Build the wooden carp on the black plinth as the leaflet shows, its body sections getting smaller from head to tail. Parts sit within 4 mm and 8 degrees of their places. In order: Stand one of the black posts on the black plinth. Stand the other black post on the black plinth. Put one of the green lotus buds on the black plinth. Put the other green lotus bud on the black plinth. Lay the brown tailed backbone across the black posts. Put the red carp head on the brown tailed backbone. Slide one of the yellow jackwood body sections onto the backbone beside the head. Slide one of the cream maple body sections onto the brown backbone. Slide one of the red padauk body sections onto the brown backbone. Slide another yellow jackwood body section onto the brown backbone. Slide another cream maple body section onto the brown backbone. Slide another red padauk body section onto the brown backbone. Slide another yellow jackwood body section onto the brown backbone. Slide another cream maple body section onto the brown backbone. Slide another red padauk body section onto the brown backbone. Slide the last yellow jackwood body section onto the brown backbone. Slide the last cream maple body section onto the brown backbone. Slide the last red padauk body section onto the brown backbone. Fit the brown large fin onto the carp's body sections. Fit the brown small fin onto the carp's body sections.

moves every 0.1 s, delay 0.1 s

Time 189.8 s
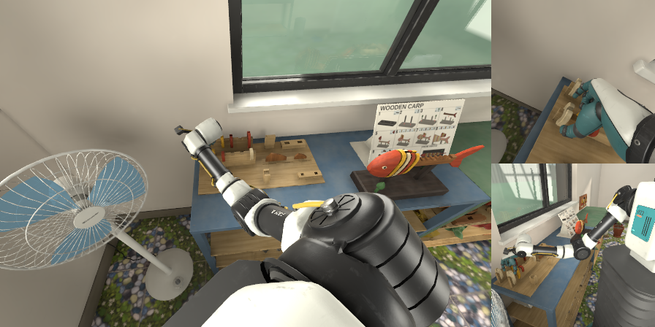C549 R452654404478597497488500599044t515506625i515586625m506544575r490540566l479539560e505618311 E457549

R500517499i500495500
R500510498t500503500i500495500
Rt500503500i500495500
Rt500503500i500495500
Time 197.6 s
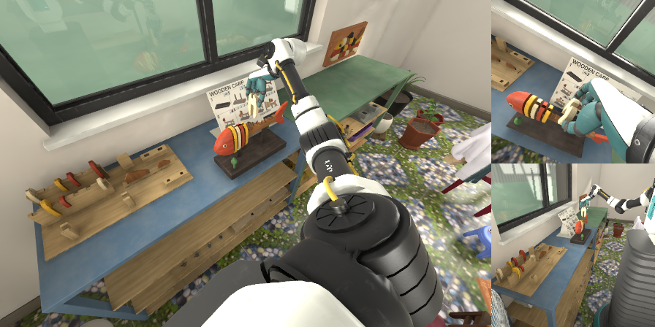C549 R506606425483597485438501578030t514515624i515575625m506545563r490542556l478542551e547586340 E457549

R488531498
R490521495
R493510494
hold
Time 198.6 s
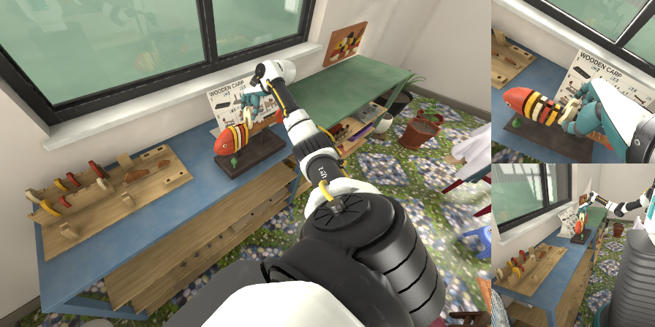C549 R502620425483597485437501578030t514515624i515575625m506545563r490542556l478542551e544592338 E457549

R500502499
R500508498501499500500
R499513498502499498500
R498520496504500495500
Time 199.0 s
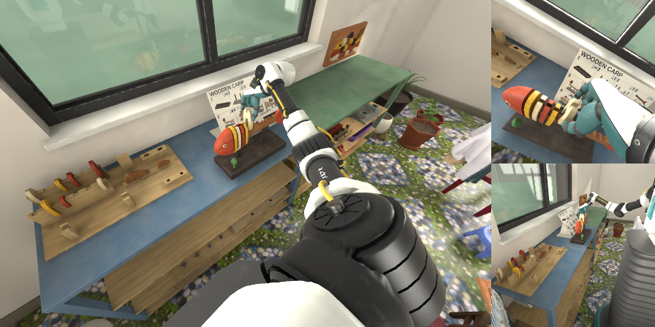C549 R502622425483598486436500577030t514515624i515575625m506545563r490542556l478542551e543592338 E457549

R496523495507500491500
R496523495508500490500
R496519495508500491500
R498511497
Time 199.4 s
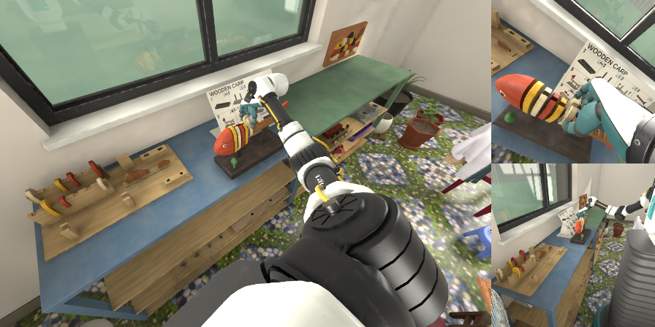C549 R501631424494600494436501577030t514515625i515575625m506545563r490542556l478542551e542598334 E457549

R499505497502500497500
R500500499501500499500
hold
hold
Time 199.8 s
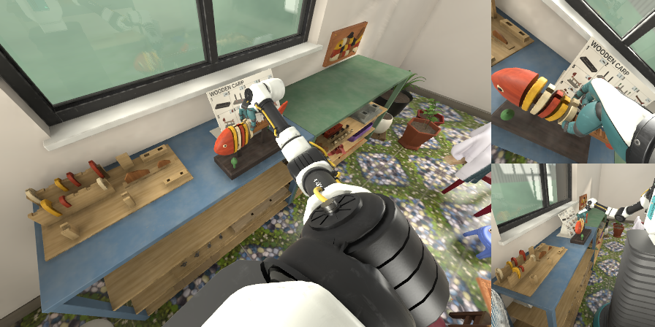C549 R501634424497600497437501577030t514515625i515575625m506545563r490542556l478542551e542601333 E457549

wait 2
R500500498
R500502498
R500504498
R500503498
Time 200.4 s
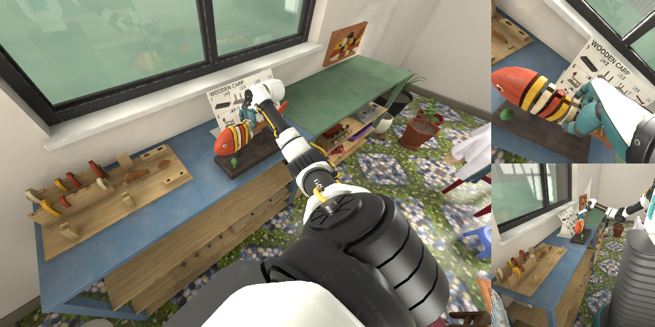C549 R501635424497600497437500577030t514515625i515575625m506545563r490542556l478542551e542601332 E457549

R499501497
R498499497
R497498496
R497499496499500500500
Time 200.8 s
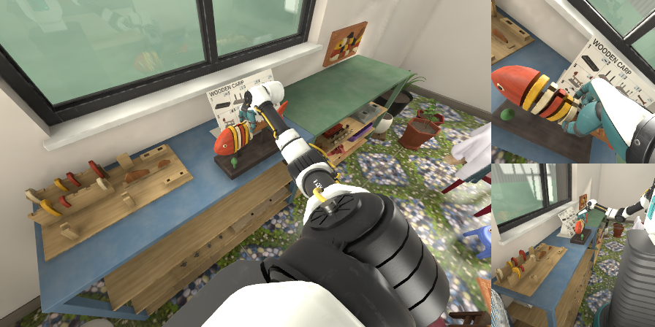C549 R500636424497600497437500577030t514515625i515575625m506545563r490542556l478542551e542601332 E457549

R499500497498500502500
R500502499496500505500
R503503501493500509500
R504502502492500511500
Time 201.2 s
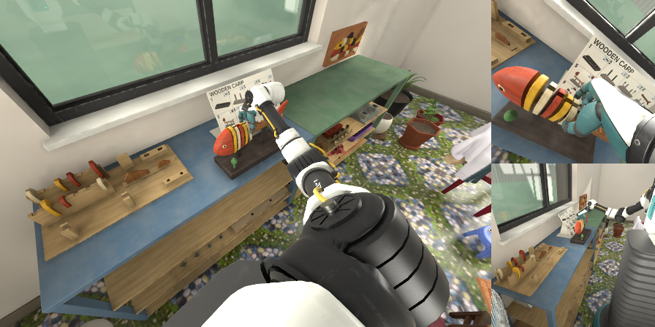C549 R500637423493600493437501577030t514515624i514575625m506545563r490542556l478542551e541601332 E457549

R504501501494500508500
R502499500497500504500
hold
hold
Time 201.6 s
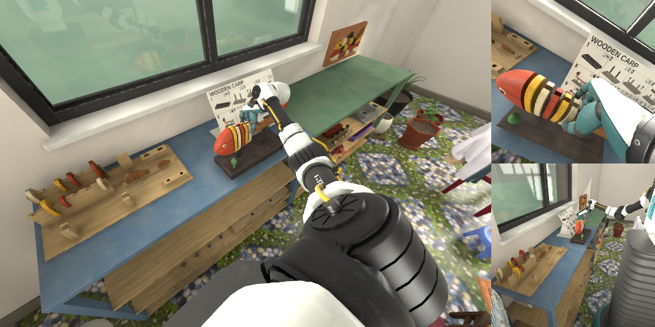C549 R500638424484598486436501577030t514515624i514575625m506545563r490542556l478542551e541598335 E457549

hold
Rt500506499i501494499
R500497498t501500500i500499500
Rt500498500i500502500
R500494498t500496500i500504500
R500486498t500491500i500512500m500499503r500499502l500499501
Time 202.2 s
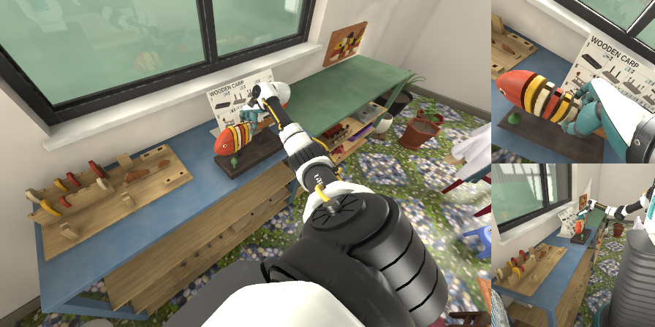C549 R501638424484598486436501577033t514513624i514576625m506545563r490542556l478542551e541597335 E457549

R500475498t500488500i500515500m500499506r500497503l501498505
R500465497t501492500m500500506r500499506l500499503
R503459495m500500506r500500504l501498505
R511462486m500500505r500499503l500499504
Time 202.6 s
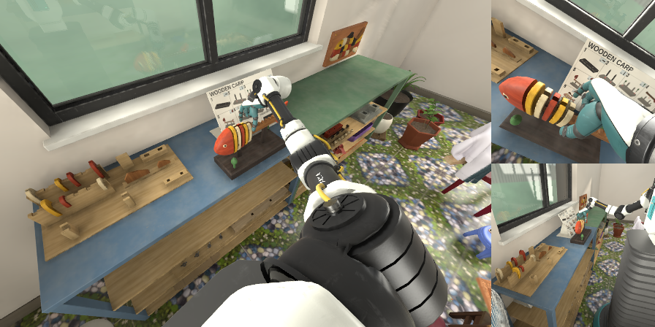C549 R500630424484598486436501577051t514502625i514591625m506544568r490540560l478540554e543596335 E457549

R519469477r500500502
R521481473t500501500m500500502r500500502l500500502
R517490477r500500502
R509496485i501500500r500500502l501500501
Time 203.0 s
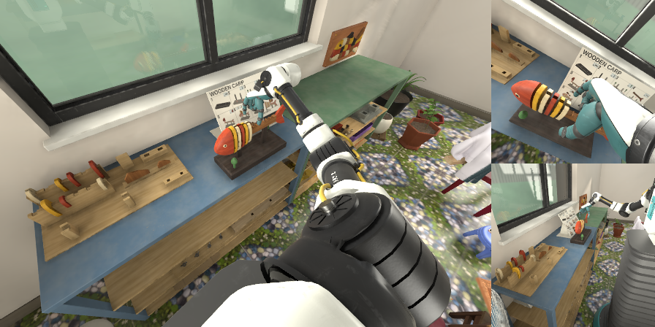C549 R506619418485598487437501577052t515501624i514592625m506544573r490540563l478539558e558592333 E457549

hold
R499498498r500501501
hold
hold
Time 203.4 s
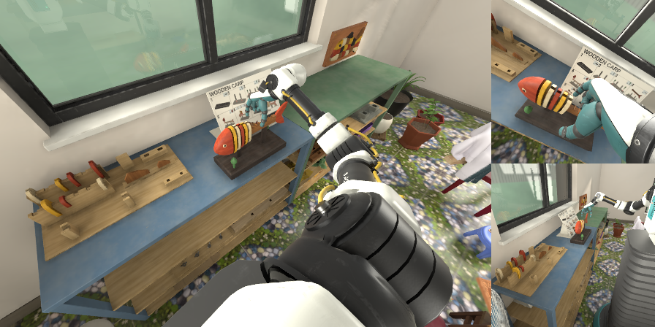C549 R508618414484598486436501577051t515502624i515592625m506544574r491540565l479539559e564589331 E457549

hold
hold
R501499498
hold
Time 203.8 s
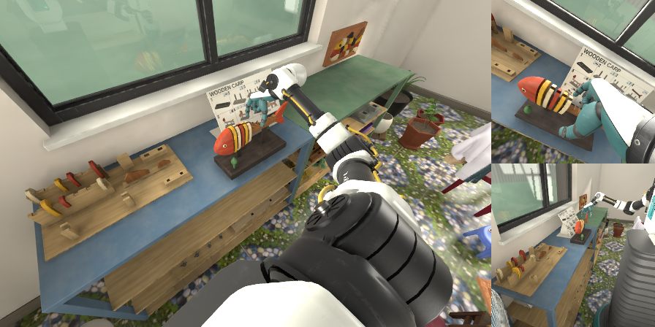C549 R508618414484598486436501577051t515502624i515592625m506544574r491540565l479539559e564589331 E457549

hold
R499498499
hold
hold
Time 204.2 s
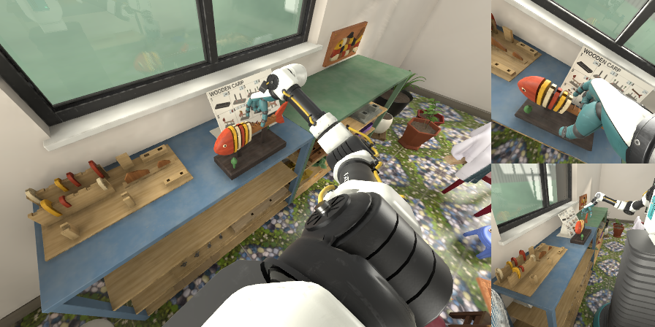C549 R508619414484598486436501577051t515502624i515592625m506544574r491540565l479539559e565589331 E457549

B502501503
B508505510
B516510521
B525516532
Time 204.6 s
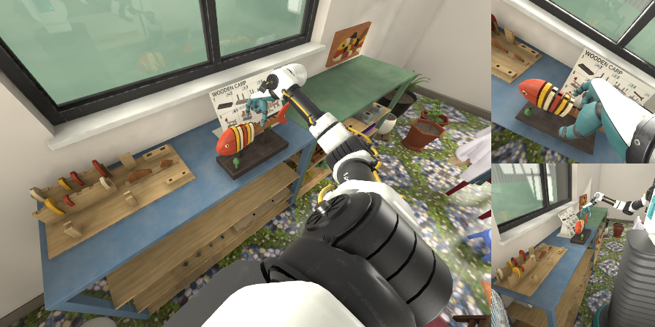C549 R508618414484598486436500577051t515502624i515592625m506544574r491540565l479539559e564589331 E457549

B532521543
B538525551
B542529557
B545531561
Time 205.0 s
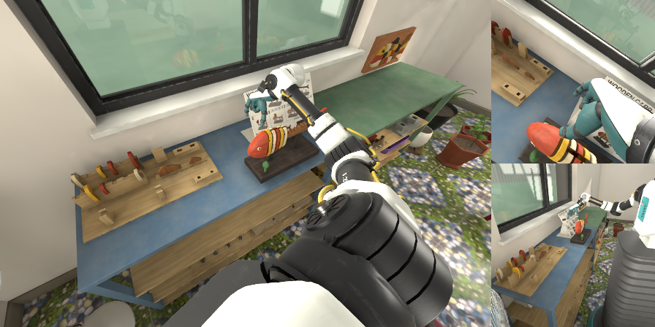C549 R507619414484598486436501577051t515502624i515592625m506544574r491540565l479539559e567590329 E457549

B546531562
B545531561
B542529558
B539526552
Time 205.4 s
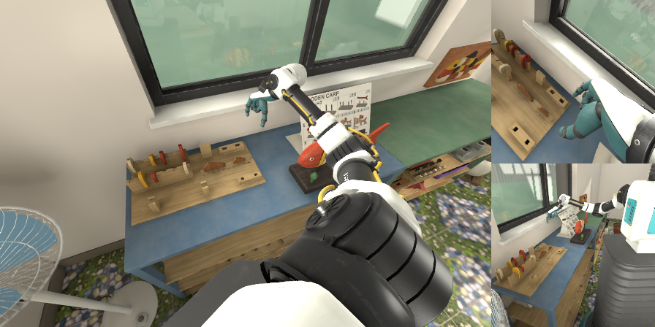C549 R508619414484598486436501577051t515502624i515592625m506544574r491540566l479539559e570589328 E457549

B533522544
B526517535
B519512526
B510506513
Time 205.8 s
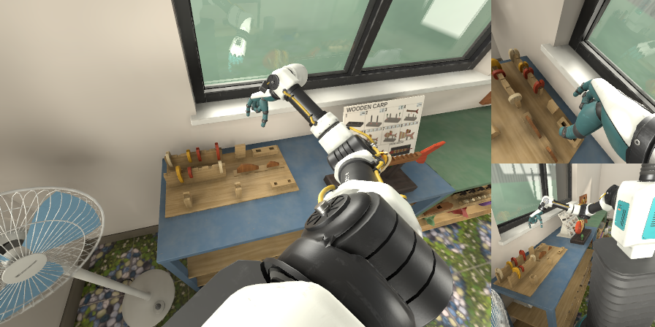C549 R510619414485598486436501577051t515502624i515592625m506544574r491540566l479539559e569589330 E457549

hold
hold
hold
hold
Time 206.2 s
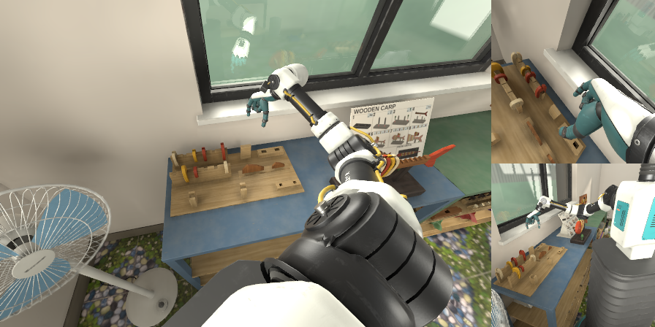C549 R509619414484598486436501577051t515502624i515592625m506544574r491540566l479539559e565589331 E457549

hold
hold
hold
hold
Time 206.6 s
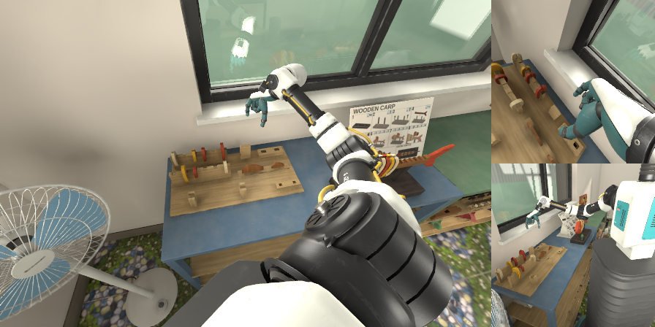C549 R508619414484598486436501577051t515502624i515592625m506544574r491540566l479539559e565589331 E457549

R499498498i500499500
R490498498502504501500
R478498498503508502500
R465499497505512503500
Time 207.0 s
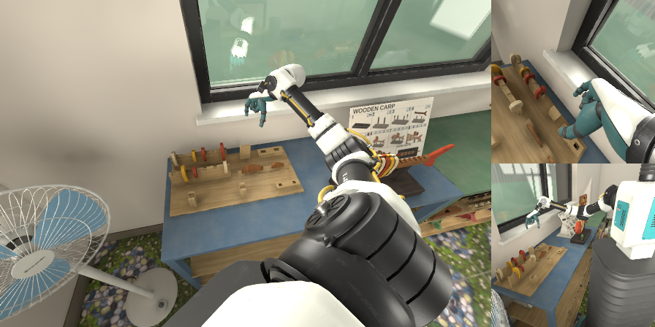C549 R506619414483598488439499579051t515502624i515591625m506544574r491540566l479539559e564590331 E457549

R457499496506515503500
R453498494507517504500
R454500493507517504500
R458507491507517504500
